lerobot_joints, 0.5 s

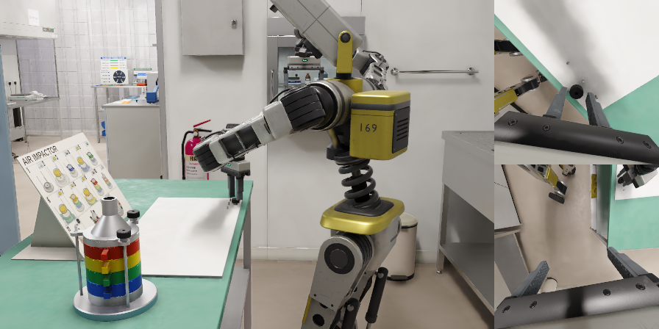R joints 135 71 -100 111 -63 115 -83, 330 -330 372, 0 0 -100, 79 61 0, 110. L joints 62 5 -77 81 -119 95 138, 425 -36 41, 0 0 -100, 92 -39 -1, 37. Torso joints 467. Base. Camera -503 1298 496, 54 -82 -21, -84 -55 -1
{"right_j1.pos": 135.4, "right_j2.pos": 70.9, "right_j3.pos": -100.0, "right_j4.pos": 110.7, "right_j5.pos": -63.2, "right_j6.pos": 115.1, "right_j7.pos": -83.1, "right_grip.pos": 100, "left_j1.pos": 62.5, "left_j2.pos": 5.1, "left_j3.pos": -77.1, "left_j4.pos": 80.6, "left_j5.pos": -118.6, "left_j6.pos": 94.9, "left_j7.pos": 138.4, "left_grip.pos": 33, "t1.pos": 466.7, "forward.pos": 0.0, "left.pos": 0.0, "turn_left.pos": 0.0}

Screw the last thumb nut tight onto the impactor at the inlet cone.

{"right_j1.pos": 135.5, "right_j2.pos": 70.9, "right_j3.pos": -100.0, "right_j4.pos": 110.7, "right_j5.pos": -63.2, "right_j6.pos": 115.1, "right_j7.pos": -83.1, "right_grip.pos": 100, "left_j1.pos": 61.7, "left_j2.pos": 5.1, "left_j3.pos": -77.8, "left_j4.pos": 79.7, "left_j5.pos": -119.3, "left_j6.pos": 93.6, "left_j7.pos": 138.0, "left_grip.pos": 33, "t1.pos": 466.7, "forward.pos": 0.2, "left.pos": 0.0, "turn_left.pos": 0.0}
